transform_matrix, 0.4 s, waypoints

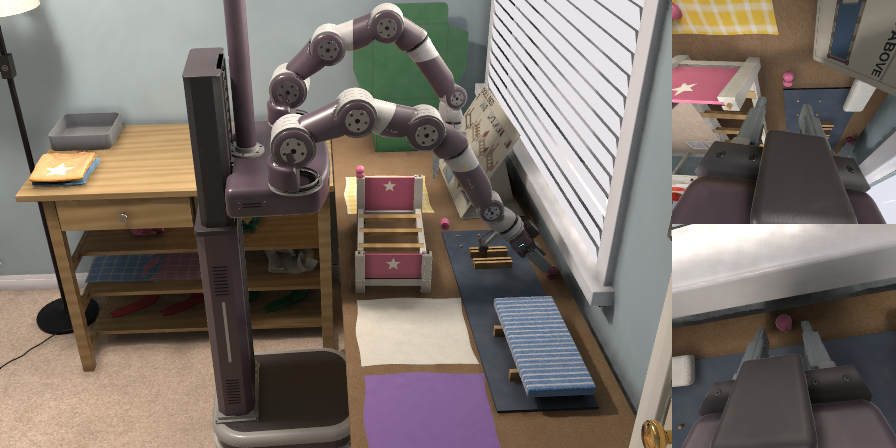R 684 -212 814, 67 -3 -74, -4 -100 0, 49. L 492 98 918, -7 -17 -98, 96 -28 -2, 49. Base. Camera 50 -1794 1876, 6 86 -50, 100 -8 -2
right matrix: 0.738 -0.039 0.674 0.684 -0.030 -0.999 -0.025 -0.212 0.674 -0.002 -0.738 0.814; gripper: 0.049
left matrix: 0.275 0.959 -0.068 0.492 0.945 -0.283 -0.167 0.098 -0.179 -0.019 -0.984 0.918; gripper: 0.049
base: 0.000 0.000 0.000

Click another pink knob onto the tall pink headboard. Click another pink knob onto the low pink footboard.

right matrix: 0.738 -0.039 0.673 0.686 -0.030 -0.999 -0.025 -0.212 0.674 -0.002 -0.739 0.812
left matrix: 0.203 0.978 -0.054 0.498 0.956 -0.210 -0.203 0.102 -0.210 -0.010 -0.978 0.882
